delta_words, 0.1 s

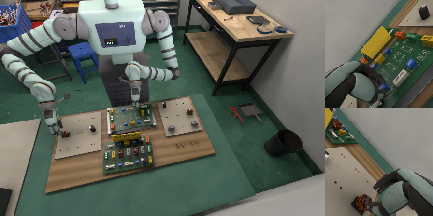R -474 674 351, 4 99 -16, 23 -16 -96, 28, tips 12 19 105, 20 59 105, 6 60 106. L -121 691 530, 1 100 -2, -19 2 98, 8, tips 12 -30 104, 20 -50 105, 5 -50 105. Base. Camera 757, 4 80 60, 100 -5 0

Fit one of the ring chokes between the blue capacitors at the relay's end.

R down 3 tipaway 0 open 1t500500500i500500500m500500500 L down 1 close 8t501489496i499505498m500505498 B500500500
